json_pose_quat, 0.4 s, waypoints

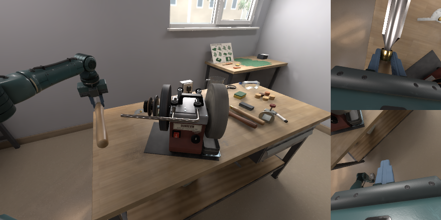R 359 -259 298, 38 7 -92, 18 -98 0, 0. L 574 493 209, 13 11 -99, 66 -75 0, 26. Base. Head 16 32. Camera 116 25 543, 81 24 -54, 28 -96 0
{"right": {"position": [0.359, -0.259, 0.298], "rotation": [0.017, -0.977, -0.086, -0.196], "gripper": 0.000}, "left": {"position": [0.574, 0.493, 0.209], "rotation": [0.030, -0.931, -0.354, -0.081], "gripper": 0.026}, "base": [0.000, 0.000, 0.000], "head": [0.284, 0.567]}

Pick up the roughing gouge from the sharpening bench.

{"right": {"position": [0.359, -0.258, 0.384], "rotation": [0.018, -0.977, -0.086, -0.195]}, "left": {"position": [0.574, 0.493, 0.298], "gripper": 0.000}}
